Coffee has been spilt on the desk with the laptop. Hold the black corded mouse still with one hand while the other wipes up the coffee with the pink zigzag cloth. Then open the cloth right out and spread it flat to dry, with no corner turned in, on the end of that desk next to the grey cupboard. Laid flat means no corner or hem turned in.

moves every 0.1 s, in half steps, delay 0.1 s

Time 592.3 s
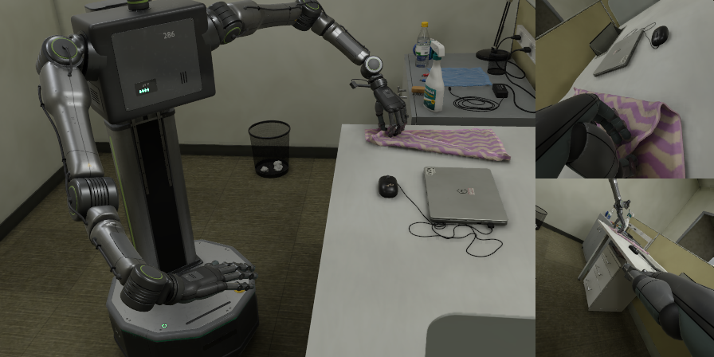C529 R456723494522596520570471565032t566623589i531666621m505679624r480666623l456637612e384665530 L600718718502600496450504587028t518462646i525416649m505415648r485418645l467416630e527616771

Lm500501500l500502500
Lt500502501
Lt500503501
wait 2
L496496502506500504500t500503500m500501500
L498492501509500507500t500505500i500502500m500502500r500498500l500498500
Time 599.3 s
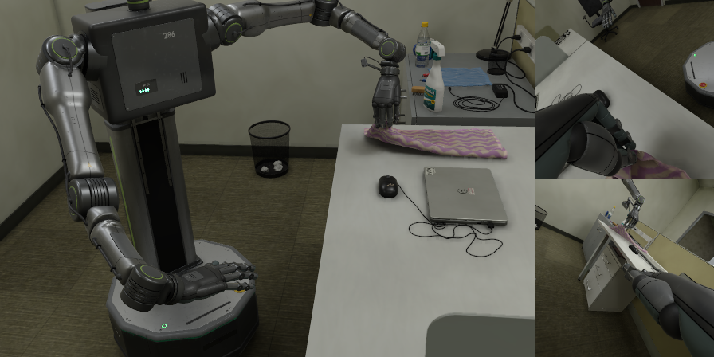C529 R456723494522596520570471565032t566623589i531666621m505679624r480666623l456637612e384666530 L586696681507599515540484590000t518454649i526438650m505439649r485443645l467440630e543617754

L476528456508546494500
L478532459508544494500
L478534464508544492500
L479536466506544493500
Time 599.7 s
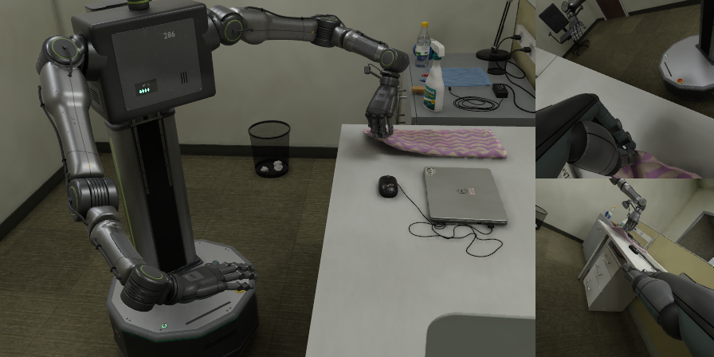C529 R456723494522596520570471565032t566623589i531666621m505679624r480666623l456637612e384666530 L583700675513598517560479578000t519454649i526438650m505439649r485443645l467440630e544630748

L479538468505546496500
L480538469503546497500
L482538473502544499500
L484536479502538499500
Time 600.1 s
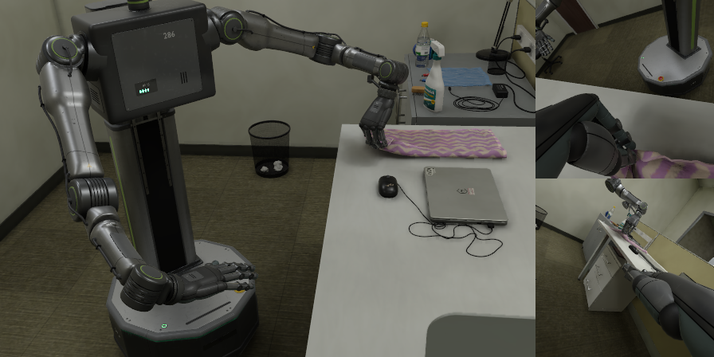C529 R456723494522596520570471565032t566623589i531666621m505679624r480666623l456637612e384666530 L580707669520597515577475559000t519454649i526438650m505439649r485443645l467440630e543645740

L487530484502530499500
L489520490500522500500
L493510494
L495502498500506500500
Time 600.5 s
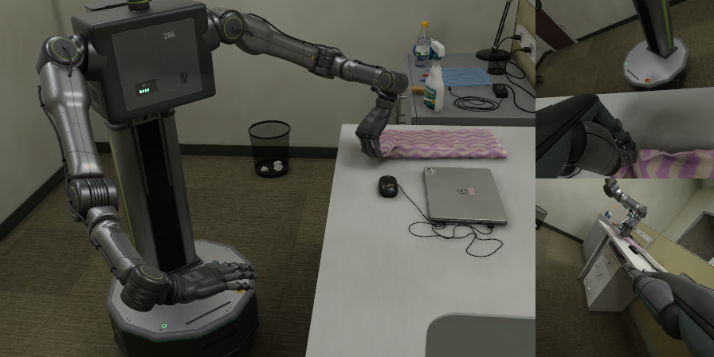C529 R456723494522596520570471565032t566623589i531666621m505679624r480666623l456637612e384666530 L578713666523597511587474542000t519454649i526438650m505439649r485443645l467440630e542654733

hold
hold
L498498501
hold
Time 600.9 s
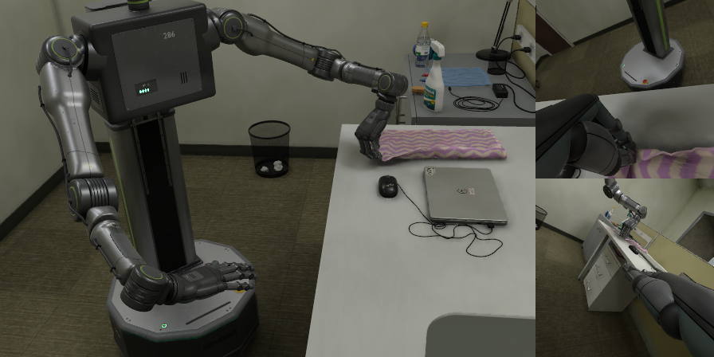C529 R456723494522596520570471565032t566623589i531666621m505679624r480666623l456637612e384666530 L578714665523597511588474540000t519454649i526438650m505439649r485443645l467440630e542655733

hold
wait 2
L498496501498500501500t501481493i499511496m500501498r500497501l499497501
L501496502499500503500t500500498i500494500m500488500r499487501l497486502
L502496504498500505500t499522499i499475500m500477501r498465503l499470501
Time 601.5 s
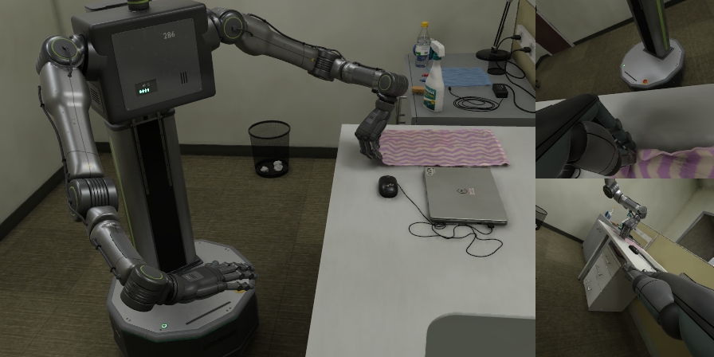C529 R456723494522596520570471565032t566623589i531666621m505679624r480666623l456637612e384666530 L578714665523597511588475540000t519454649i526438650m505439649r485442645l467439630e542655733

L502496504498500505500t500526500i499470499m500474501r499467500l501469499
L501496502496500506500t500528500m500483500r501478498
L501496502496500506500t500514500i500488499m500487500r502492497l502490498
L501496502m500493499
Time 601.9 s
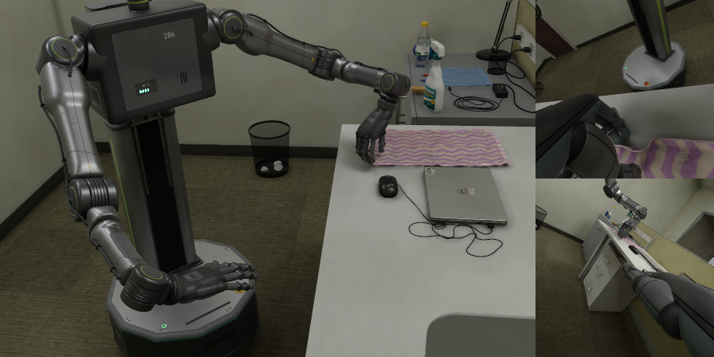C529 R456723494522596520570471565032t566623589i531666621m505679624r480666623l456637612e384666530 L579713666520598509589478540048t518477648i525409650m504413650r484407646l466406630e542654732

L502496504498498505500t500501500l501498500
L501496502498500505500
L502496504496500506500
L502496504496500506500
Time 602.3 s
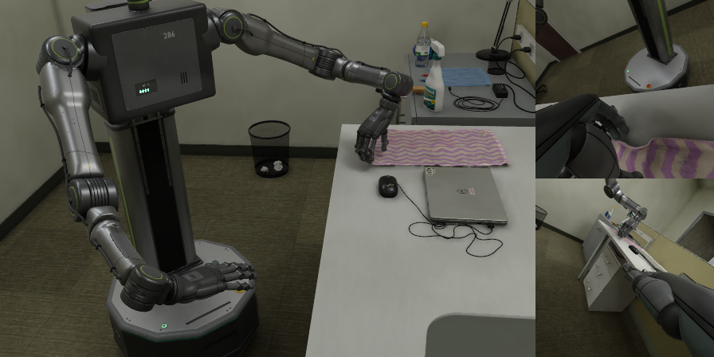C529 R456723494522596520570471565032t566623589i531666621m505679624r480666623l456637612e384666530 L579713666516598508589482541060t518483648i525405649m504406649r485405644l467402630e543654732

L502496504
L501496502499500503500
hold
hold
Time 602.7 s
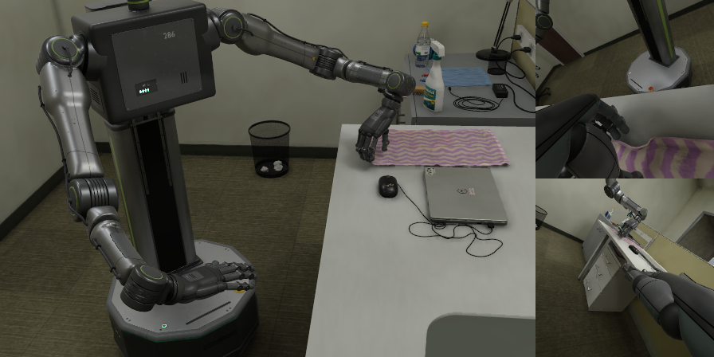C529 R456723494522596520570471565032t566623589i531666621m505679624r480666623l456637612e384666530 L579713666514599506590485541060t518483648i525405649m504406649r485405644l467402630e543653732

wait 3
L497498499
hold
hold
L498498501
hold
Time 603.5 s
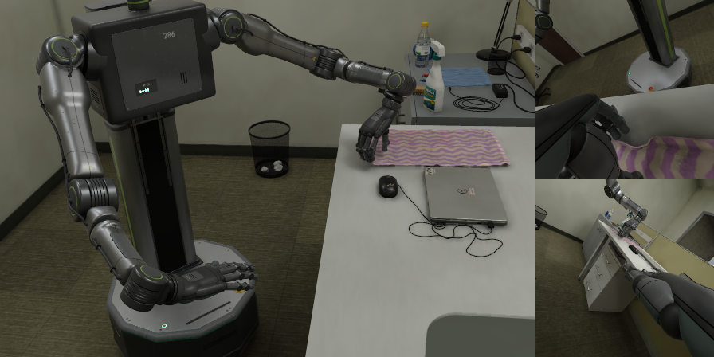C529 R456723494522596520570471565032t566623589i531666621m505679624r480666623l456637612e384666530 L580713666513599506590485541060t518483648i525405649m504406649r485405644l467402630e543654731

hold
L494502496498500505500
L491508493494500511500
L484514489491498519500
L478514485490498522500
L475510483489500524500
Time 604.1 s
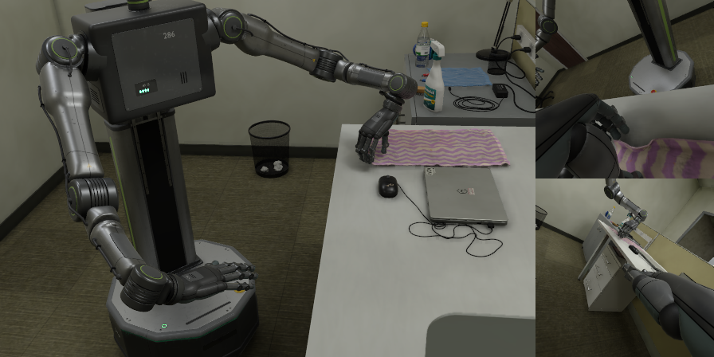C529 R456723494522596520570471565032t566623589i531666621m505679624r480666623l456637612e384666530 L578715665508600504590491542060t518483648i525405649m504406649r485405644l467402630e543655729

L472504482488500523500
L473500483491500519500
L476498484493500514500
L476496484496500511500
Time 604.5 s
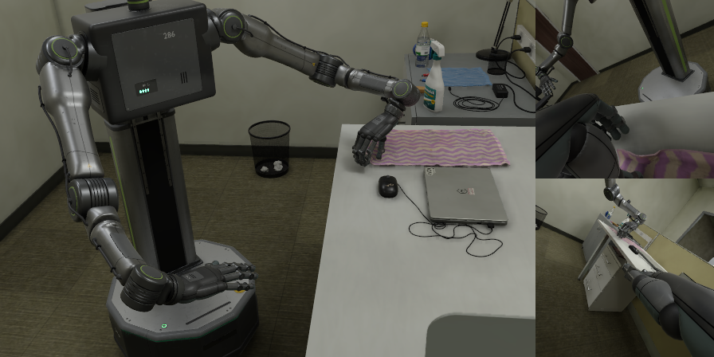C529 R456723494522596520570471565032t566623589i531666621m505679624r480666623l456637612e384666530 L574716662494600497590506542060t518483648i525405649m504406649r485405644l467402630e543659726

L475496483496500511500
L473496483495500509500
L472496482497500508500
L472496482496500506500
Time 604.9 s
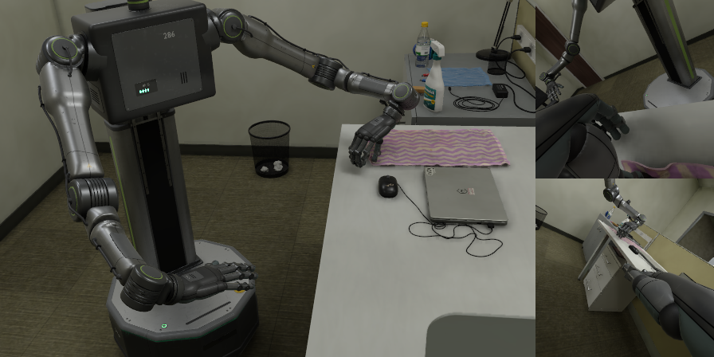C529 R456723494522596520570471565032t566623589i531666621m505679624r480666623l456637612e384666530 L570716658488599494590513542060t518483648i525405649m504406649r485405644l467402630e542661725

L472496482496500506500
L472496482496500506500
L472496482498500505500
L472492482498500505500
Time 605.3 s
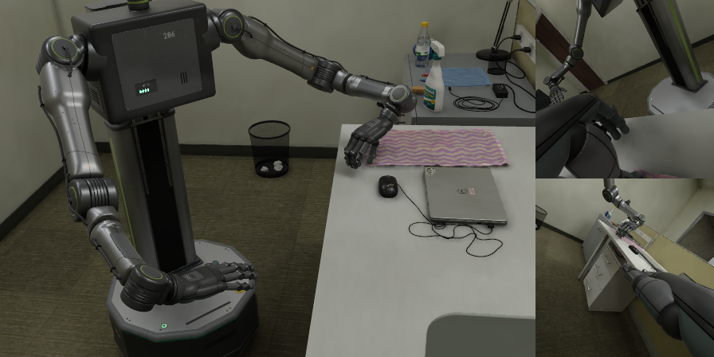C529 R456723494522596520570471565032t566623589i531666621m505679624r480666623l456637612e384666530 L565716655484598492589517541060t518483648i525405649m504406649r485405644l467402630e541663724

L473488483498500505500
L474482485496500506500
L474476485496500506500
L477472486496500506500
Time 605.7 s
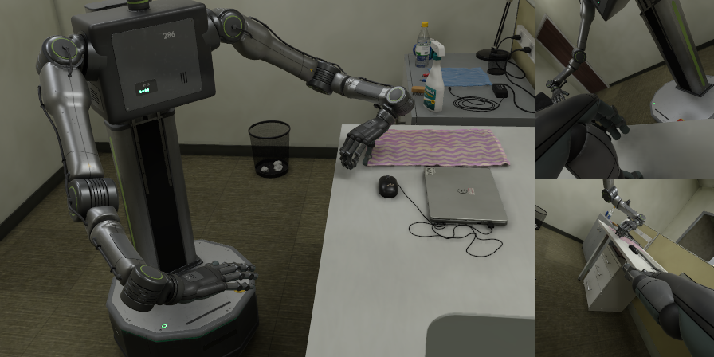C529 R456723494522596520570471565032t566623589i531666621m505679624r480666623l456637612e384666530 L561715652481598491589521541060t518483648i525405649m504406649r485405644l467402630e540664724

L480470489498500505500
L487478495
hold
hold
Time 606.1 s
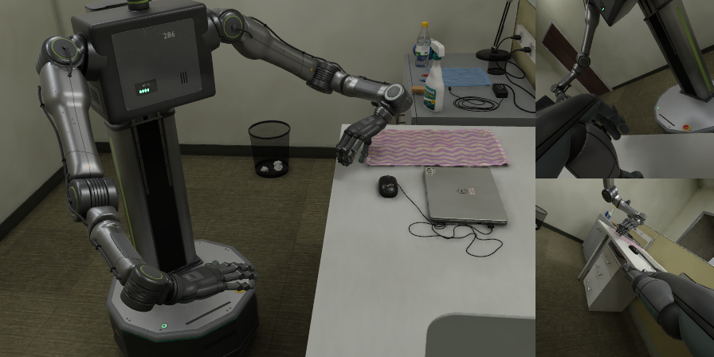C529 R456723494522596520570471565032t566623589i531666621m505679624r480666623l456637612e384666530 L558710650478597490588524541060t518483648i525405649m504406649r485405644l467402630e540663724

hold
L488486498500498500500t500501500i500499500m500498501r500499500l500499500
L479470496t500505500i500495500m500495501r500495500l500496500
L464446492500494500500t500508500i500492500m500492500r500492500l500493500
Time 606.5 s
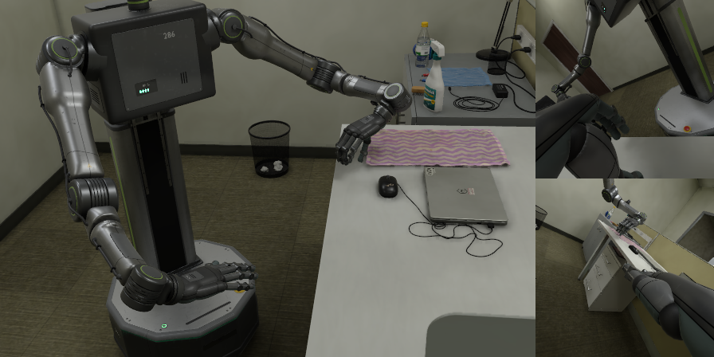C529 R456723494522596520570471565032t566623589i531666621m505679624r480666623l456637612e384666530 L557709650478597490588524541061t518484648i525405649m504405649r485404644l467402630e540663725

L450430489498492501500t500511500i500490500m500490500r500490500l500492499
L435422487498488501500t500511500i500490500m500489500r500490500l500492498
L423420483498486501500
L411426480498480501500l500496499
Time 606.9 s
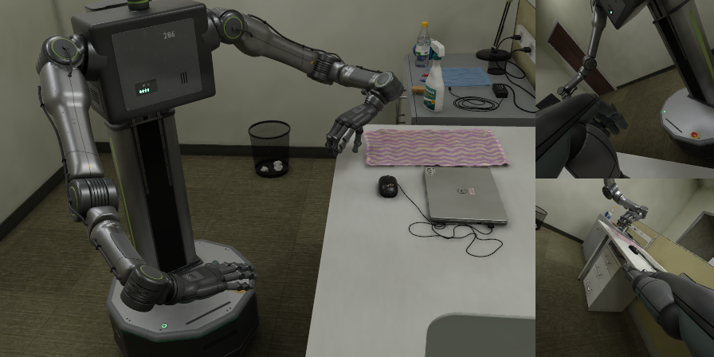C529 R456723494522596520570471565032t566623589i531666621m505679624r480666623l456637612e384666530 L549698648479597489586524545086t518496648i525392650m504392649r485392644l467391629e541658731

L402432480499478503500
L399442479499476503500
L404448481499478503500
L421458484498480501500
